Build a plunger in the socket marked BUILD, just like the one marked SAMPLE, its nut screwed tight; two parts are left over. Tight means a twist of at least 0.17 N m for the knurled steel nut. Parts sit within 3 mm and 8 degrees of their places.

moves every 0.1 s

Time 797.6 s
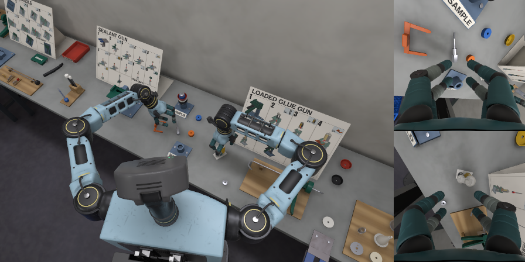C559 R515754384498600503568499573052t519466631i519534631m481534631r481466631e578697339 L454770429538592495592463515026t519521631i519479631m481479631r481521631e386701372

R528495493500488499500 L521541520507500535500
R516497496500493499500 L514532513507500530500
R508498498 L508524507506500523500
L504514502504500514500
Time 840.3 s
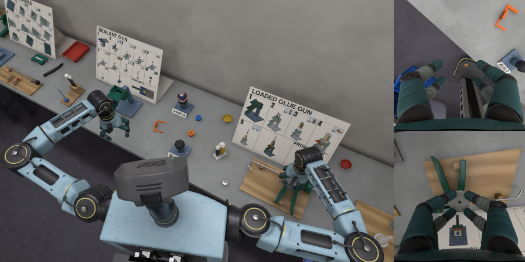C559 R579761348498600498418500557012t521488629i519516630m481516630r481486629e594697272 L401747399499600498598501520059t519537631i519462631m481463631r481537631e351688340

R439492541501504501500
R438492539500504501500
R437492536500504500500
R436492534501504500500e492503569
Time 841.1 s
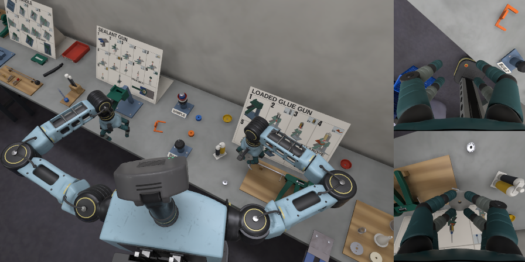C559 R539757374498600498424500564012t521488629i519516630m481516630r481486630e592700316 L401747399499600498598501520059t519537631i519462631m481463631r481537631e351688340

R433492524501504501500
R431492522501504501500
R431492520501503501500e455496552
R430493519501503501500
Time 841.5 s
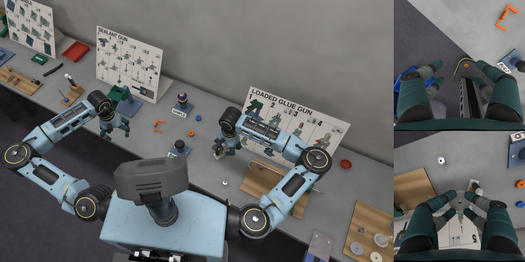C559 R516754382498600498426500568012t521488629i519516630m481516630r481486630e580700337 L401748399499600498598501520059t519537631i519462631m481463631r481537631e351688340

R430493518501504501500
R430493517501504501500
R431493517501504501500
R432493518501504501500
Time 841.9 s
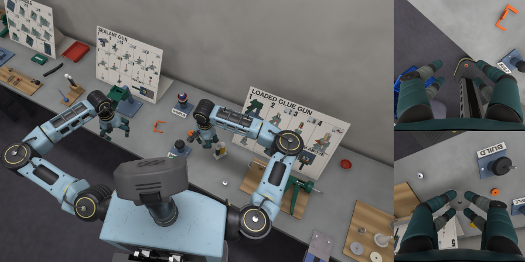C559 R493752390498600498430500571012t521488629i519516630m481516630r481485630e562699351 L401748399499600498598501520059t519537631i519462631m481463631r481537631e351688340

R432495518e434497524
R432497519501503501500e430496517
R438503517
R450511513
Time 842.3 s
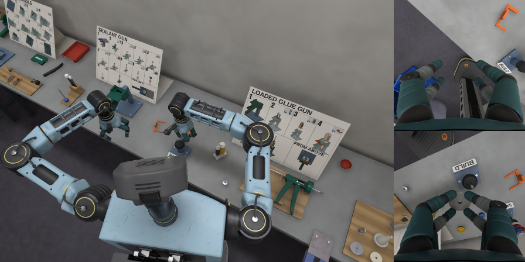C559 R471752397498600497432501573012t521488629i519516630m481516630r481485630e539698359 L401748399499600498598501520059t519537631i519462631m481463631r481537631e351688340

R467517508
R484519504
R495516502
hold
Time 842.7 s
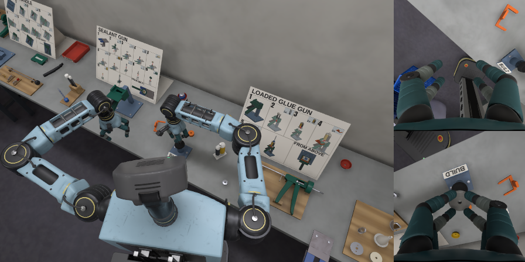C559 R465758399497600498432500573012t521488629i519516630m481516630r481485630e530701360 L401748399500600498598501520059t519537631i519462631m481463631r481537631e351688340

hold
hold
R500500499501500500500
hold
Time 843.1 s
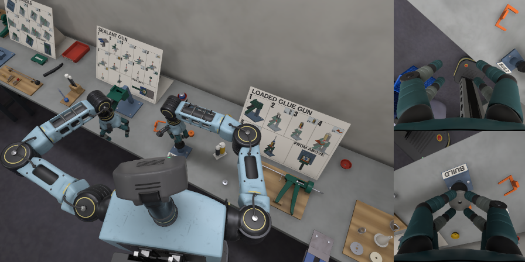C559 R465759399497600499432499573012t521488629i519516630m481516630r481485630e530701360 L401748399500600498598501520059t519537631i519462631m481463631r481537631e351688340

hold
R501499499
hold
R502499498 L502498499
R503499498
hold
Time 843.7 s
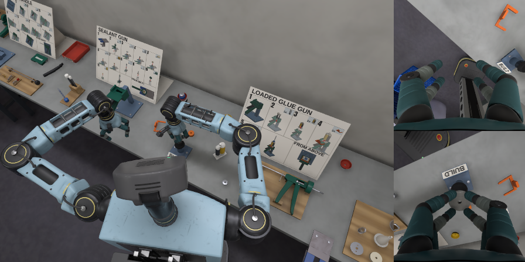C559 R465759399497600499432499573012t521488629i519516630m481516630r481485630e531701360 L401747399500600498598501520059t519537631i519462631m481463631r481537631e351687340

R502499499
hold
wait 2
R501500499
R501502499
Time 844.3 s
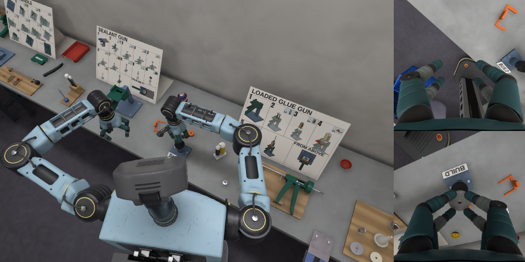C559 R465759399497600499432499573012t521488629i519516630m481516630r481485630e531701360 L401747399500600498598501520059t519537631i519462631m481463631r481537631e351687340

R501504499
R501506499
R501506499
R501506499
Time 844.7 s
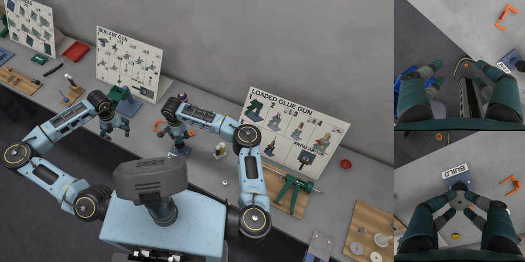C559 R466761399497600499432499573012t521488629i519516630m481516630r481485630e531702360 L401747399500600498598501520059t519537631i519462631m481463631r481537631e351687340

R501506499
R501507499
R501507499
R501507499
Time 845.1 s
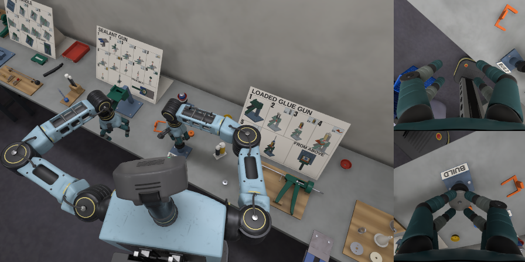C559 R466763399497600499432499573012t521488629i519516630m481516630r481485630e531703360 L401747399500600498598501520059t519537631i519462631m481463631r481537631e351687340

R501506499
R501506498
R501506498
R501507498
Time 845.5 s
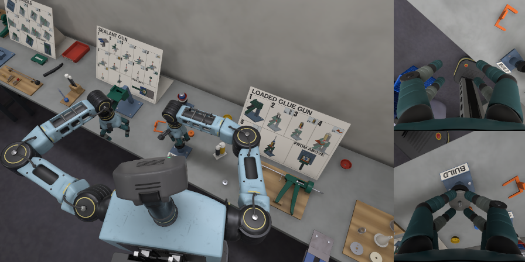C559 R466765399497600499432499573012t521488629i519516630m481516630r481485630e531704360 L401747399500600498598501520059t519537631i519462631m481463631r481537631e351687340

R501507499
R501507499
R501506499
R501506499
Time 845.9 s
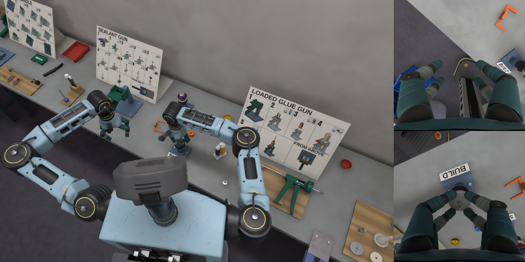C559 R466768399497600499432499573012t521488629i519516630m481516630r481485630e530706360 L401747399500600498598501520059t519537631i519462631m481463631r481537631e351687340

R501506499
R501505499
hold
hold
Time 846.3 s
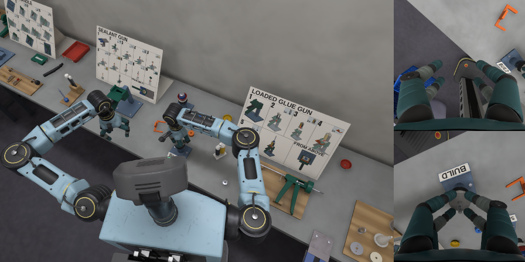C559 R466769399497600499432499573012t521488629i519516630m481516630r481485630e530707359 L401747399500600498598501520059t519537631i519462631m481463631r481537631e351687340

hold
hold
hold
R501501499
hold
R501499499
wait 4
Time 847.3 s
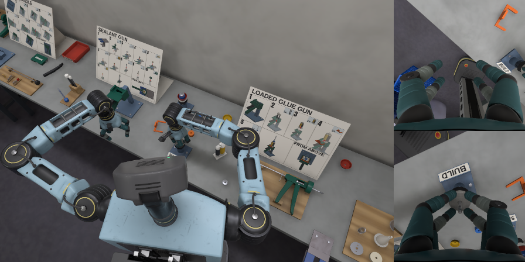C559 R466769399497600499432499573012t521488629i519516630m481516630r481485630e530707359 L401747399500600498598501520059t519537631i519462631m481463631r481537631e351687340

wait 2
Rt498520489
Rt498516492i500471484m500471484r500529483
Rt499501499i500489495m500489495r500511495
Rt497487502i500508501m500508501r500491501
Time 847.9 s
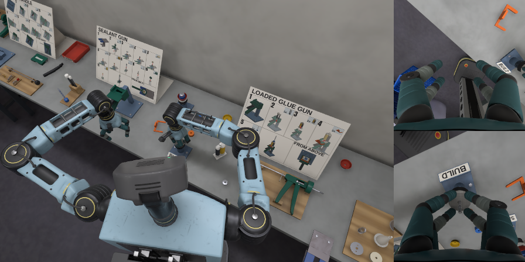C559 R466769399497600499432499573012t521488629i519516630m481516630r481485630e530707359 L401747399500600498598501520059t519537631i519462631m481463631r481537631e351687340

Rt497483502i500513501m500514501r500486501
Rt498482502i500516502m500517502r500484501
Rt499492501i500510501m500510501r500490501
Ri500503500r500496500
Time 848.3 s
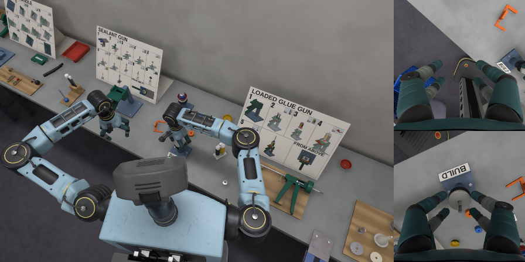C559 R466769399497600499432499573043t519470631i519529631m481529631r481471631e530707359 L401747399500600498598501520059t519537631i519462631m481463631r481537631e351687340

Rt500501500
R500495498
R500488498
R502476499
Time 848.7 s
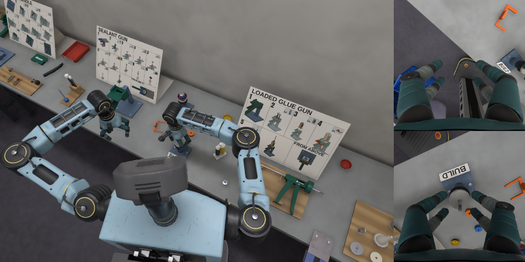C559 R465767399497600499432499573042t518471631i519529631m481529631r481471631e530706359 L401747399500600498598501520059t519537631i519462631m481463631r481537631e351687340

R506464499t500497500i500503500m500503500r500497500
R517459498t500495500i500505500m500505500r500495500
R531459498m500504500
R544466497
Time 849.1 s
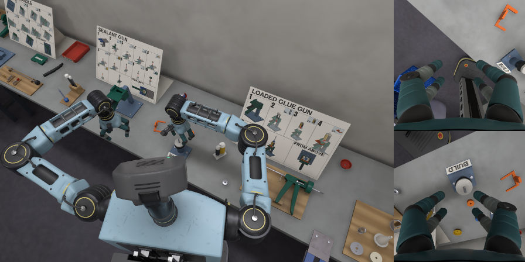C559 R471754398497600499432498573051t518466631i519533631m481533631r481467631e536701359 L401747399500600498598501520059t519537631i519462631m481463631r481537631e351687340

R553473498e546487494
R559480498e548491490
R561485497e549492486
R562490497
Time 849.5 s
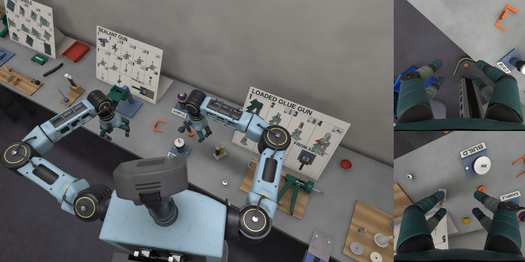C559 R488748397497600500432498573052t518466631i519534631m481534631r481466631e552698356 L401747399500600498598501520059t519537631i519462631m481463631r481537631e351687340

R562493497
R558495497
R551497497
R540498497499500499500
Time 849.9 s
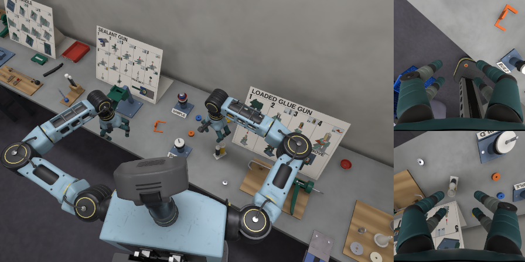C559 R509746396497600499432498573052t518466631i519534631m481534631r481466631e566697348 L401747399500600498598501520059t519537631i519462631m481463631r481537631e351688340

R529499498
R518499498
hold
hold
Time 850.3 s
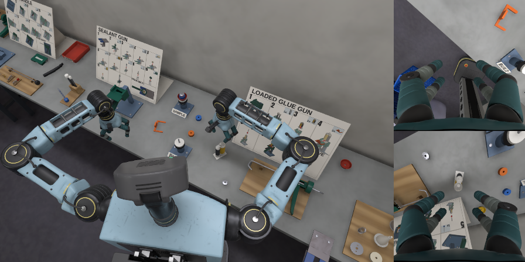C559 R514746395497600499432499573052t518466631i519534631m481534631r481466631e571697345 L401747399500600498598501520059t519537631i519462631m481463631r481537631e351688340

hold
R501500499
hold
B499499501
B496494503
B492485507
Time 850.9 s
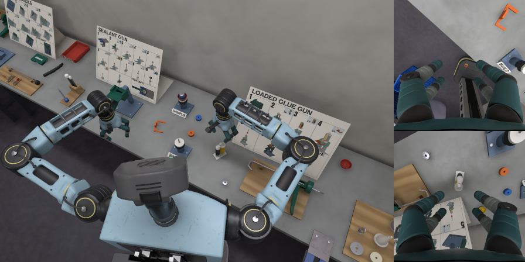C559 R514746395498600498432500573052t518466631i519534631m481534631r481466631e572698344 L401748398500600498598501521059t519537631i519462631m481463631r481537631e352688339

B486475512
B481466516
B477458519
B473452522
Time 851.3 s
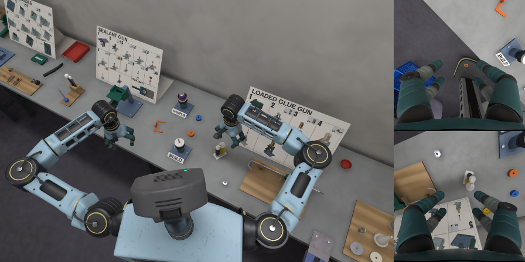C559 R521746388498600499429499570052t518466631i519534631m481534631r481466631e582697339 L408747387500600498597501524059t519537631i519462631m481463631r481537631e362687324

B471447525
B469444526
B469443527
B469443527
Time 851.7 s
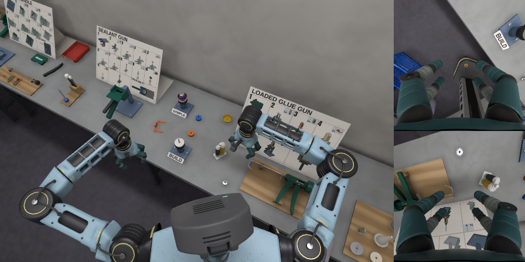C559 R534746376498600498424499565052t518466631i519534631m481534631r481466631e599698332 L422747366500600498595501532059t519537631i519462631m481463631r481537631e382687299

B469444526
B471448525
B474453522
B478459519
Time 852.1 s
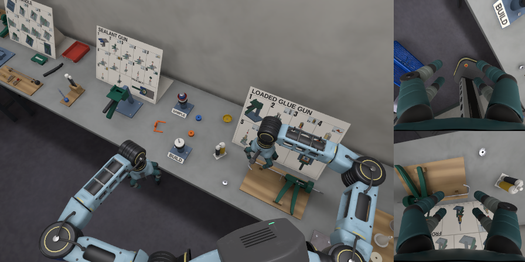C559 R551746364498600498419499558052t518466631i519534631m481534631r481466631e616698327 L439747344500600499592501540059t519537631i519462631m481463631r481537631e402687277

B482467516
B486476512
B491485507
hold
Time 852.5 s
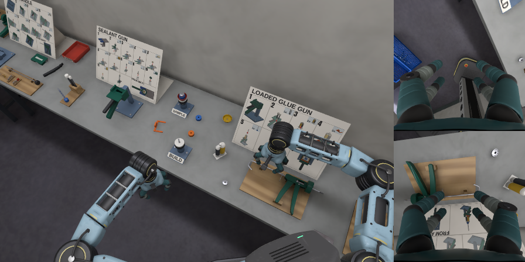C559 R558746359498600498416499555052t518466631i519534631m481534631r481466631e624698324 L447747336500600498590501543059t519537631i519462631m481463631r481537631e412687267

hold
hold
hold
hold
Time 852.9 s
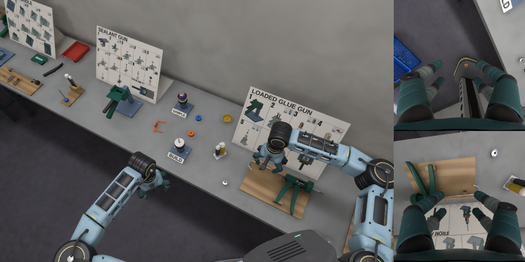C559 R557746360498600498416500555052t518466631i519534631m481534631r481466631e624698324 L446748336500600498590501543059t519537631i519462631m481463631r481537631e412688267

hold
hold
hold
R502500499
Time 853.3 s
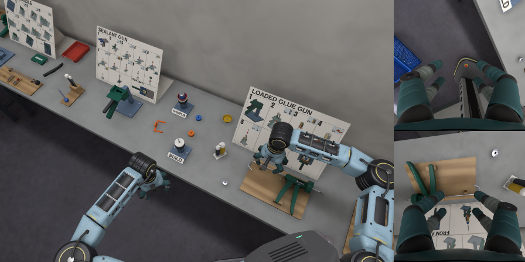C559 R558746359498600498416499555052t518466631i519534631m481534631r481466631e625698324 L447747336500600498590501543059t519537631i519462631m481463631r481537631e412687267

R508501497
R517502495
R532504492
R546506490
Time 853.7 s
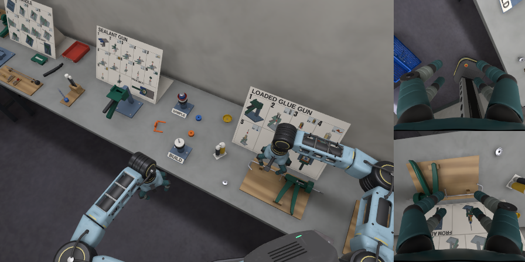C559 R562747358498600498416499555052t518466631i519534631m481534631r481466631e629698322 L447747336500600498590501543059t519537631i519462631m481463631r481537631e412688267

R558509488
R565510486
R568511484
R569511483
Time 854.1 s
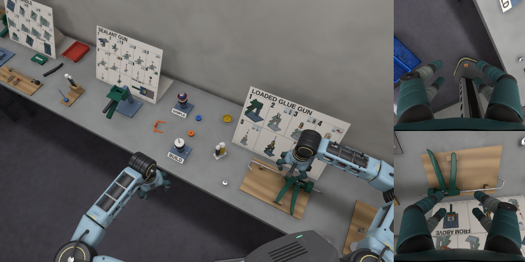C559 R579750354498600499416499555052t518466631i519534631m481534631r481466631e645700310 L447747336500600498590501543059t519537631i519462631m481463631r481537631e412688267

R569511483
R569511484
R569511485
R570511488
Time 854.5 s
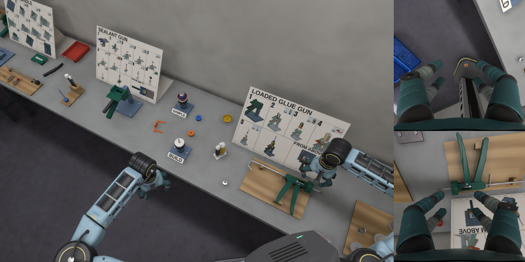C559 R602753348497600499416498555052t518466631i519534631m481534631r481466631e657700292 L447747336500600498590501543059t519537631i519462631m481463631r481537631e412688267

R570511492
R569511498
R567512507
R564512518
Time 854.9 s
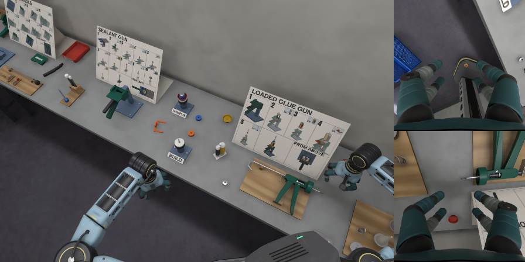C559 R627758345497600498416499555052t518466631i519534631m481534631r481466631e663699278 L447747336500600498590501543059t519537631i519462631m481463631r481537631e412687267

R558511531
R550511543
R540513553e486506539
R532517558e480507547
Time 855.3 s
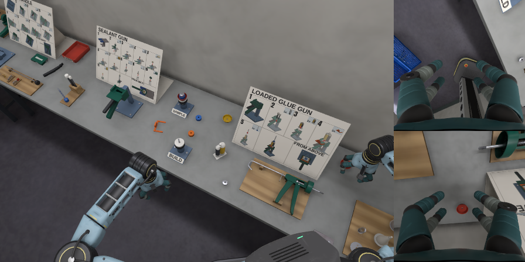C559 R646762357497600497416499555052t518466631i519534631m481534631r481466631e661700283 L447747336500600498590501543059t519537631i519462631m481463631r481537631e412687267

R525528555e475510550
R520538548e473513545
R514543535
R508542522
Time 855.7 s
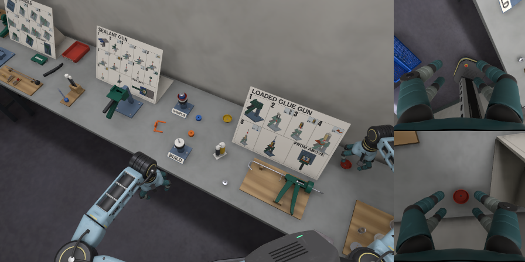C559 R654773373497600497416499555052t518466631i519534631m481534631r481466631e653704299 L447747336500600498590501543059t519537631i519462631m481463631r481537631e412688267

R504535512
R501525505
R499515502
hold
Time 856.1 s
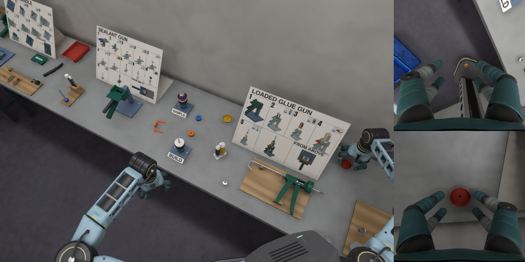C559 R656783376498600497416499555052t518466631i519534631m481534631r481466631e650708303 L447747336500600498590501543059t519537631i519462631m481463631r481537631e412688267

hold
hold
hold
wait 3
R498498499
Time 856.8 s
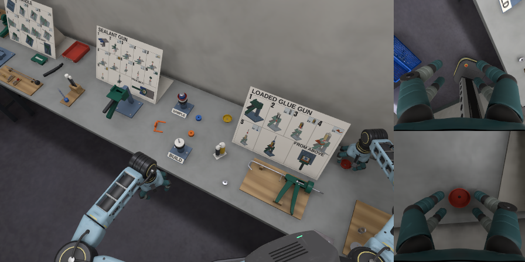C559 R655784376498600498416499555052t518466631i519534631m481534631r481466631e650708303 L447747336500600498590501543059t519537631i519462631m481463631r481537631e412688267

hold
hold
hold
hold
R500503499
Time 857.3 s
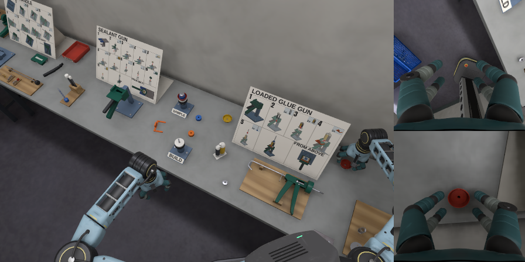C559 R655784377498600498416499555052t518466631i519534631m481534631r481466631e650708303 L447747336500600498590501543059t519537631i519462631m481463631r481537631e412688267

R500507500
R500512500
R500514499
R500513499
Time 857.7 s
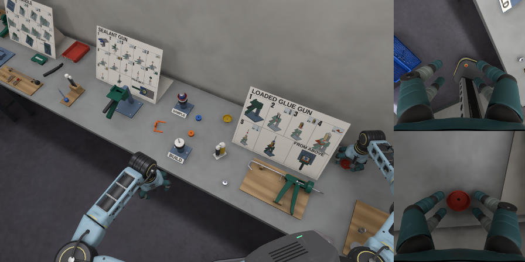C559 R655788377498600498416499555052t518466631i519534631m481534631r481466631e649710304 L447747336500600498590501543059t519537631i519462631m481463631r481537631e412688267

R500509499
R500505499
hold
hold
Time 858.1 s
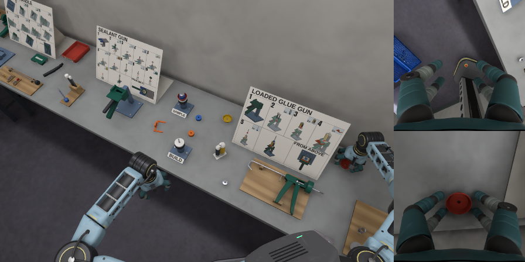C559 R655790377498600498416499555052t518466631i519534631m481534631r481466631e648711304 L447747336500600498590501543059t519537631i519462631m481463631r481537631e412688267

Rt500506500i500494500m500494500r500506500
Rt500512500i500488500m500488500r500512500
Rt500512500m500488500r500512500
Rt500512500i500489500m500488500r500512500
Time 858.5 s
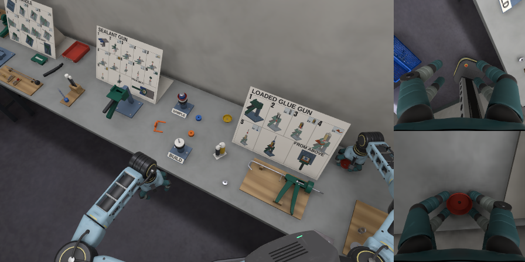C559 R655790377498600498416499555032t518476631i519524631m481525631r481476631e648711304 L447747336500600498590501543059t519537631i519462631m481463631r481537631e412688267

Rt500505500i500495500m500495500r500505500
Rt500503499i500496499m500493498r500504499
Rt500506497i500490496m500487495r500510496
Rt500508496i500486495m500484494r500513495
